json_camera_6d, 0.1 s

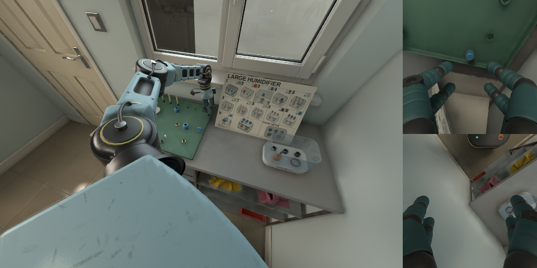R 422 176 205, 0 61 79, -59 -64 50, 112, tips 19 -66 131, 19 66 131, -19 66 131, -19 -66 131. L 51 -164 816, 21 62 76, 9 -78 62, 46, tips 19 31 132, 19 -32 131, -19 -31 131, -19 31 131. Base. Head 54 52. Camera 617, 0 -61 -79
{"right": {"position": [0.422, 0.176, 0.205], "rotation": [-0.810, 0.464, -0.360, -0.587, -0.638, 0.498], "gripper": 0.112, "thumb": [0.019, -0.066, 0.131], "index": [0.019, 0.066, 0.131], "middle": [-0.019, 0.066, 0.131], "ring": [-0.019, -0.066, 0.131]}, "left": {"position": [0.051, -0.164, 0.816], "rotation": [-0.974, 0.056, 0.220, 0.094, -0.783, 0.615], "gripper": 0.046, "thumb": [0.019, 0.031, 0.132], "index": [0.019, -0.032, 0.131], "middle": [-0.019, -0.031, 0.131], "ring": [-0.019, 0.031, 0.131]}, "base": [0.000, 0.000, 0.000], "head": [0.941, 0.907]}

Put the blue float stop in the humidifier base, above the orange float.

{"right": {"position": [0.422, 0.176, 0.205], "rotation": [-0.810, 0.464, -0.360, -0.587, -0.639, 0.497], "gripper": 0.112, "thumb": [0.019, -0.066, 0.131], "index": [0.019, 0.066, 0.131], "middle": [-0.019, 0.066, 0.131], "ring": [-0.019, -0.066, 0.131]}, "left": {"position": [0.058, -0.153, 0.829], "rotation": [-0.973, 0.048, 0.226, 0.103, -0.787, 0.609], "gripper": 0.037, "thumb": [0.019, 0.026, 0.131], "index": [0.019, -0.027, 0.131], "middle": [-0.019, -0.026, 0.131], "ring": [-0.019, 0.026, 0.131]}, "base": [0.000, 0.000, 0.000], "head": [0.941, 0.907]}
